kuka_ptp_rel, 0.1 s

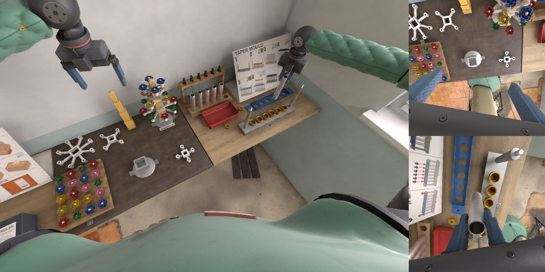R joints 66 63 -78 94 78 -80 77, 782 -489 238, 0 0 -100, -72 -69 -1, 25. L joints 74 60 -68 130 -91 101 -111, 587 251 465, 0 0 -100, 0 -100 0, 110. Torso joints 947. Base. Camera 133 -10 840, 52 -6 -85, -12 -99 0

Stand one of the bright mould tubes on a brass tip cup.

R: PTP_REL {A1 -0.84, A2 1.18, A3 0.22, A4 -0.39, A5 0.16, A6 0.83, A7 -1.51}
R: GRIP(0.4)
